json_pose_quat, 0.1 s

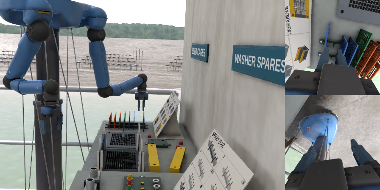R 165 -215 995, 0 0 -100, 0 -100 0, 94. L 196 576 976, 1 -1 -100, -82 -57 0, 22. Base. Camera 1378 -1238 1459, -54 83 -17, 84 55 4
{"right": {"position": [0.165, -0.215, 0.995], "rotation": [0.000, -1.000, 0.000, 0.000], "gripper": 0.094}, "left": {"position": [0.196, 0.576, 0.976], "rotation": [0.004, 0.886, -0.464, 0.005], "gripper": 0.022}, "base": [0.000, 0.000, 0.000]}

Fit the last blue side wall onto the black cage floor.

{"right": {"position": [0.165, -0.216, 0.995]}, "left": {"position": [0.172, 0.626, 0.972], "rotation": [0.000, 0.886, -0.464, 0.001]}}
